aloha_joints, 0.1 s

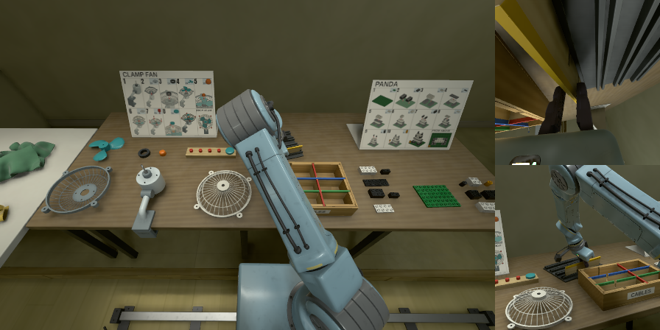R joints -39 53 -41 96 5 38 66, 632 53 56, 20 -36 -91, 95 28 9, 19. Torso joints 510. Camera 17 186 674, 65 1 -76, 2 -100 0
[-0.676, 0.919, -0.712, 1.677, 0.082, 0.665, 1.153, 0.26, 0.510]

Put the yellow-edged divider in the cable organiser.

[-0.676, 0.919, -0.712, 1.677, 0.082, 0.664, 1.153, 0.00, 0.510]
